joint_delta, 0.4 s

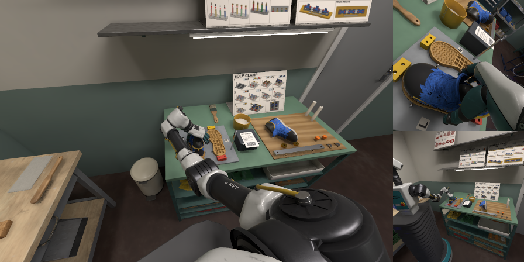R joints 41 -1 50 -34 -101 109, 543 -323 78, 6 3 -100, -36 -93 -5, 89, tips 15 -5 124, 21 99 125, 4 99 125, -13 99 121, -28 99 105. Torso joints 455. Base. Head -30 45. Camera 63 -44 710, 61 -35 -71, -50 -87 0

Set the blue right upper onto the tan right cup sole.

R514501580486423445500t500500500i500500500m500500499r500500500l500501500 B500500500 E501500
